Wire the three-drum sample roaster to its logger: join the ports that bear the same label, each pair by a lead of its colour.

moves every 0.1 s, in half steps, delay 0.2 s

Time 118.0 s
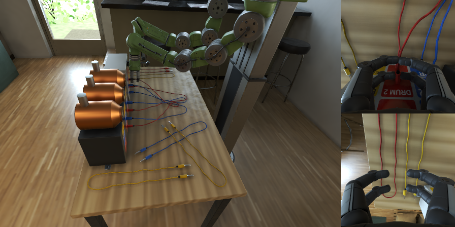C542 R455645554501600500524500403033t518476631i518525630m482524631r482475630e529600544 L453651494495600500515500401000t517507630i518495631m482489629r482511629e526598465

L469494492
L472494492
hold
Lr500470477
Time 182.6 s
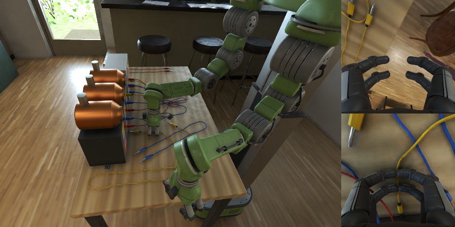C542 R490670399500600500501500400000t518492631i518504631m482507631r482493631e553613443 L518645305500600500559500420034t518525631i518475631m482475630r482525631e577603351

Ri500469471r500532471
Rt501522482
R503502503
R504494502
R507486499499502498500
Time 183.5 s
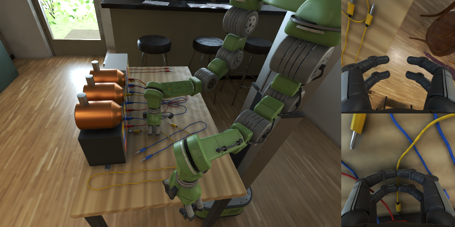C542 R491668398500600500499500400000t518493631i518505631m482507631r482493631e554612443 L518645305500600500559500420034t518524631i518475631m482475630r482525631e577603351

R546496474500524500500
R543498473499524498500e519502497
R534502478499518498500e513500497
R524508488500512500500e509502498
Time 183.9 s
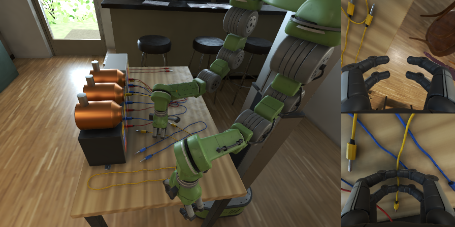C542 R500667392500600500482500402000t518493631i518505631m482507631r482493631e559614442 L518645305500600500559500420034t518525631i518475631m482475630r482525631e577603351

R512510495e504506499
R504508499e500504500
R501504502499500498500e497500500
hold
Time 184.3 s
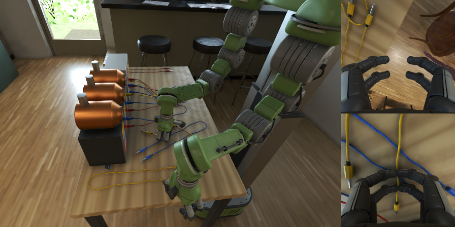C542 R504669390500600500474500403000t518493631i518505631m482507631r482493631e560614442 L518645305500600500559500420034t518524631i518475631m482475630r482525631e577603351

hold
R501498502
hold
Rt500521482m500469471
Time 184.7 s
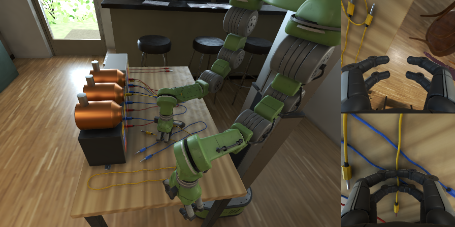C542 R504669390501600500474500403000t518493631i518505631m482507631r482493631e560614442 L518645305500600500559500420034t518525631i518475631m482475630r482525631e577603351

Rt500513488i500479481m500478481r500522481
Rt500497496i500500494m500499494r500501494
Rt500485501i500518499m500516499r500485499
Rt500483500i500521500m500519500r500481500
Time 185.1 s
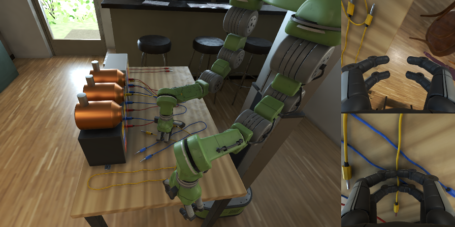C542 R504669390501600500474500403000t518492631i518505631m482507631r482493631e560614442 L518645305500600500559500420034t518525631i518475631m482475630r482525631e577603351

Rt500485502i500520502m500520502r500481502
Rt500494500i500509501m500509501r500491501
Rm500502501r500498501
Rt500501500
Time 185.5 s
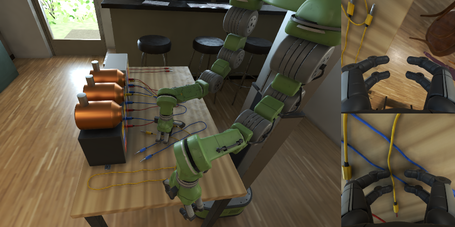C542 R504669390501600500474500403033t518475631i518524630m482525630r482475630e560614442 L518645305500600500559500420034t518525631i518475631m482475630r482525631e577603351

hold
Rm500499500r500501500
hold
hold
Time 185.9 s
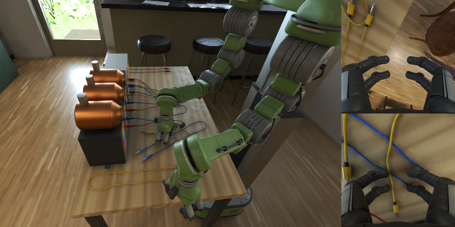C542 R504669390501600500474500403034t518475631i518525630m482525631r482475631e560614442 L518645305500600500559500420034t518525631i518475631m482475630r482525631e577603351

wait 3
R501498502
R501488502
R501476502
R501462504
R501452510500502503500
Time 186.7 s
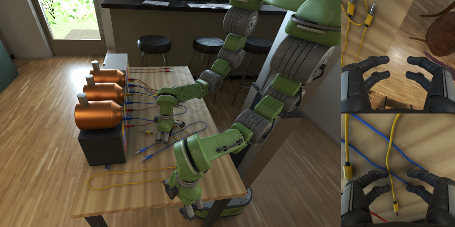C542 R504667390501600500474500403034t518475631i518525630m482525631r482475631e560614442 L518645305500600500559500420034t518525631i518475631m482475630r482525631e577603351

R498458523501506504500
R496470532502508506500
R486484530501508504500
R476494521503506503500
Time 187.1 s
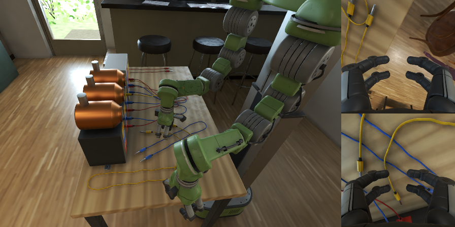C542 R504659393498600500471500404034t518475631i518525630m482525631r482475631e561612444 L518645305500600500559500420034t518525631i518475631m482475630r482525631e577603351

R458504507501504502500
R445512497
R448512495
R462508496
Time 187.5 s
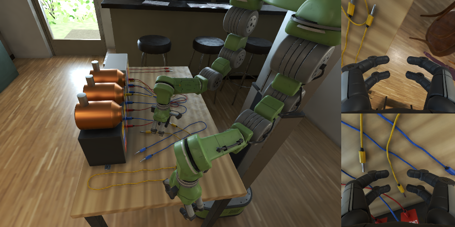C542 R496659395497600501468500405034t518475631i518525630m482525631r482475631e557611442 L518645305500600500559500420034t518525631i518475631m482475630r482525631e577603351

R479504500
R491500502
hold
hold
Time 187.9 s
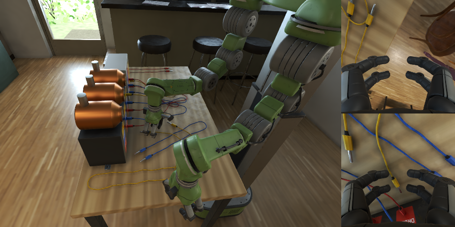C542 R490661394497600501468500405034t518475631i518525630m482525631r482475631e553610440 L518645305500600500559500420034t518524631i518475631m482475630r482525631e577603351

R501500502
hold
hold
R501498502
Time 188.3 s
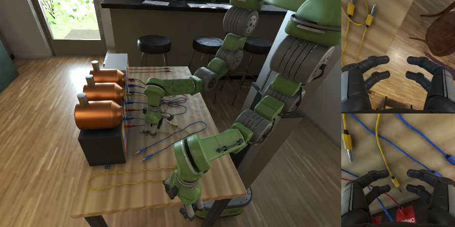C542 R490661394496600501468500405034t518475631i518525630m482525631r482475631e553610440 L518645305500600500559500420034t518525631i518475631m482475630r482525631e577603351

R502502506500490500500t500505500i500495500m500495500r500505500
R502510514500472500500
R503520521500458500500m500495500r500505500
R501528523500454500500t500502500i500495500m500495500r500505500
R501532520500460500500t500502500m500495500r500505500
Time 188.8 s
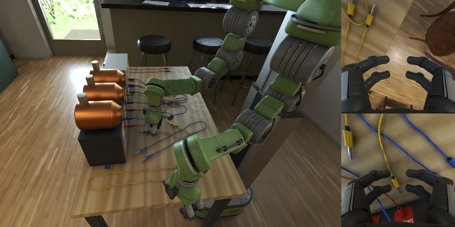C542 R490662395496600501476500403027t518479631i518522630m482522631r482478631e553610441 L518645305500600500559500420034t518525631i518475631m482475630r482525631e577603351

R502532514500474500500t500502500i500495501m500495500r500505500
R501524507500486500500t500503500i500495500m500495500r500505500
R503514503t500504500i500495500m500495500r500505500
R501506502t500504500i500495500m500495500r500505500
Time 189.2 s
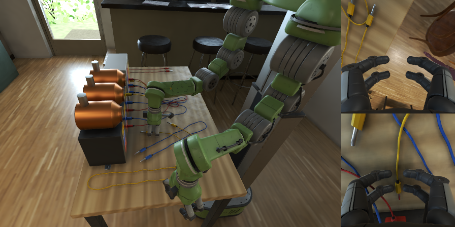C542 R490669399497600500505500400019t518482631i518517631m482516631r482485631e555613444 L518645305500600500559500420034t518525631i518475631m482475630r482525631e577603351

Rt500504500i500495500m500500499r500500499
Rt500504500i500495500m500500499r500500499
Rt500504500i500495500
Rt500504501i500495501
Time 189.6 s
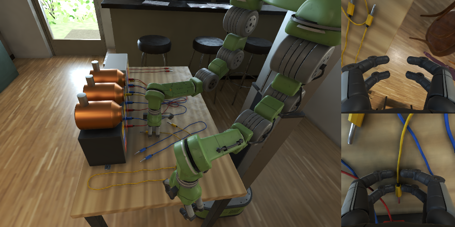C542 R490670399497600500506500400010t518486630i518512630m482513631r482487631e555613444 L518645305500600500559500420034t518525631i518475631m482475630r482525631e577603351

Rt500503501i500496501
Rt500504500i500495500
Rt500504500i500495500
Rt500504500i500494500
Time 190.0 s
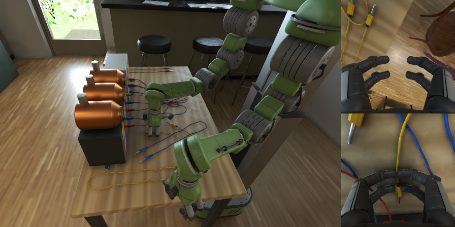C542 R490670399497600500506500400001t518490631i518507631m482514631r482486631e555613444 L518645305500600500559500420034t518524631i518475631m482475630r482525631e577603351

Rt500504497i500492496m500493497r500507497
Rt500513491i500480485m500480488r500520488
Rt500520483i500471473m500471477r500529477
Rt500521482i500470471m500470475r500531475
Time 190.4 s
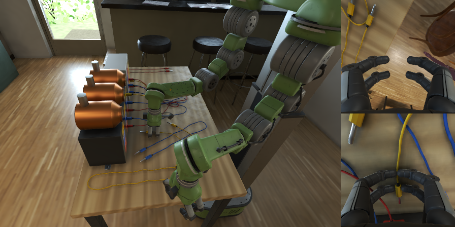C542 R490670399497600500506500400000t518491631i518506631m482513630r482487630e554613443 L518645305500600500559500420034t518525631i518475631m482475630r482525631e577603351

Ri500470472
Rt501518486i500472475r500530477
Rm500470477
R505494503
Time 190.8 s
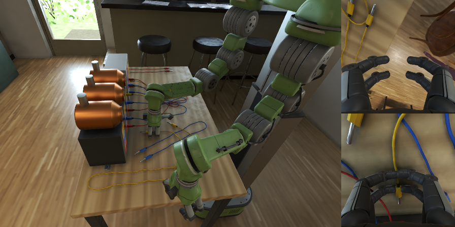C542 R490671399497600500506500400000t518494628i518503629m482511629r482489629e555613444 L518645305500600500559500420034t518524631i518475631m482475630r482525631e577603351

R514488504
R531478505
R549472508
R546466510
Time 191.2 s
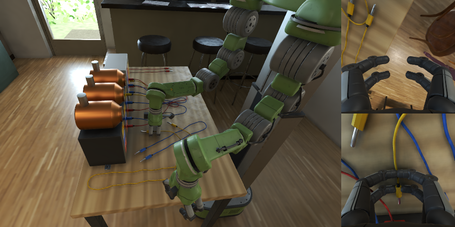C542 R492668400497600500506500400000t519494629i518503629m482511629r482489629e557613445 L518645305500600500559500420034t518524631i518475631m482475630r482525631e577603351

R525460510500498500500i500471473
R495446512
R468430512500498500500
R452418512500496500500
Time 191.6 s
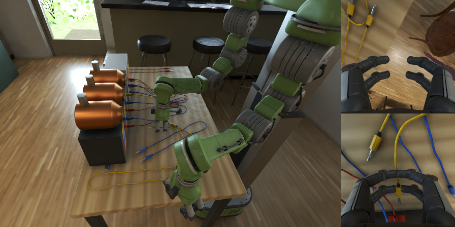C542 R498660402496600500507500400000t519494629i518503629m482511629r482489629e561612447 L519645305500600500560500420034t518525631i518475631m482475630r482525631e577603351

R446410514500496500500
R446416514500496500500
R448432510
R453458504500498500500t500520484e459456486 Le499502498
